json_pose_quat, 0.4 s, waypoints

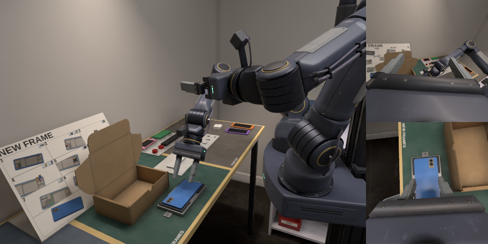R 460 176 80, 14 57 -81, 97 -25 0, 53. L 349 315 448, 69 -72 -7, -71 -70 10, 110. Camera 243 918 549, 26 -91 -32, -97 -26 -4
{"right": {"position": [0.460, 0.176, 0.080], "rotation": [0.191, -0.752, -0.582, -0.244], "gripper": 0.053}, "left": {"position": [0.349, 0.315, 0.448], "rotation": [0.298, 0.688, -0.252, 0.612], "gripper": 0.110}}

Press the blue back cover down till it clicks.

{"right": {"position": [0.458, 0.128, 0.155], "rotation": [0.194, -0.750, -0.584, -0.244], "gripper": 0.110}, "left": {"rotation": [0.297, 0.688, -0.252, 0.613]}}
